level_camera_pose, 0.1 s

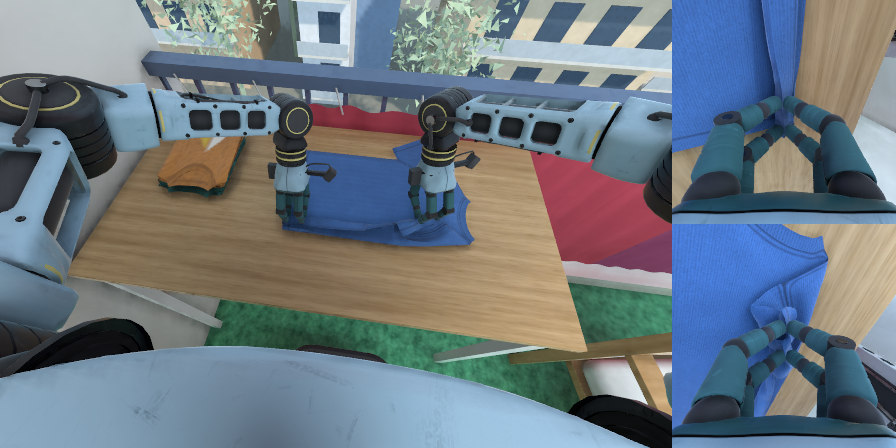R 201 505 314, 9 94 -32, 27 -33 -91, 0, tips 18 -5 131, 19 10 130, -19 9 129, -19 -5 129. L -96 527 324, -5 92 -39, -13 -39 -91, 0, tips 19 6 132, 19 -10 131, -19 -8 132, -19 8 132. Base. Head 8 60. Camera 561, 0 87 50, 100 0 0
R550626328509594468527467409000t500500500i500500500m500500500r500500500 L476632331495592461487461409000t500500500i500500500m500500500r500500500 B500500500 E500500

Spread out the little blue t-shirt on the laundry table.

R551629332512594468532466412000t500525484i500465476m500468478r500531477 L476633332495592460487460409000t500473482i500537474m500538471r500462471
